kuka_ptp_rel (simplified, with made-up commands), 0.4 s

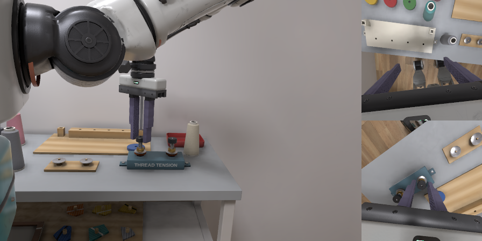R joints -13 119 2 118 -69 66 82, 359 -399 86, 0 0 -100, 82 57 0, 34. L joints 112 24 -86 106 -67 97 -96, 369 53 208, 0 0 -100, 0 -100 0, 128. Torso joints 290. Base. Camera -343 -218 316, 89 -38 -24, -38 -92 6

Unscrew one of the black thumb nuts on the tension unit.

R: PTP_REL {A1 -0.57, A2 7.15, A3 -4.17, A4 -0.17, A5 5.73, A6 -6.53, A7 47.95}
L: PTP_REL {A1 -0.10, A2 0.03, A3 -0.07, A4 0.11, A5 -0.11, A6 -0.10, A7 0.03}
SET_torso({t1 1.1})
